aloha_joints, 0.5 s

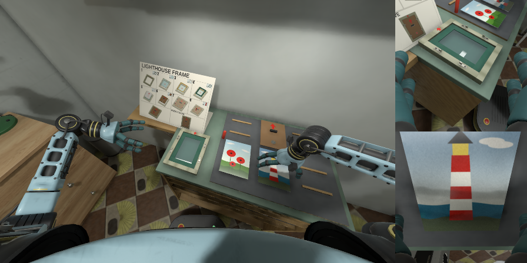R joints 43 88 -68 126 -106 71 -32, 337 -348 52, 0 0 -100, -31 -95 0, 112, tips 19 -78 124, 19 78 124, -19 78 124, -19 -78 124. L joints 5 40 6 97 -76 89 -154, 444 236 152, 12 -89 -44, -97 -20 16, 112, tips 19 66 131, 19 -66 131, -19 -66 131, -19 66 131. Torso joints 762. Base. Camera 126 -1 603, 60 -1 -80, -1 -100 0
[0.085, 0.705, 0.099, 1.692, -1.327, 1.557, -2.691, 1.00, 0.019, 0.066, 0.131, 0.019, -0.066, 0.131, -0.019, -0.066, 0.131, -0.019, 0.066, 0.131, 0.748, 1.542, -1.188, 2.194, -1.856, 1.232, -0.553, 1.00, 0.019, -0.078, 0.124, 0.019, 0.078, 0.124, -0.019, 0.078, 0.124, -0.019, -0.078, 0.124, 0.762, 0.000, 0.000, 0.000]

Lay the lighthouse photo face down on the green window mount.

[0.085, 0.705, 0.099, 1.692, -1.327, 1.557, -2.691, 1.00, 0.019, 0.066, 0.131, 0.019, -0.066, 0.131, -0.019, -0.066, 0.131, -0.019, 0.066, 0.131, 0.700, 1.494, -1.224, 2.143, -1.929, 1.169, -0.539, 1.00, 0.019, -0.078, 0.124, 0.019, 0.078, 0.124, -0.019, 0.078, 0.124, -0.019, -0.078, 0.124, 0.762, 0.000, 0.000, 0.000]
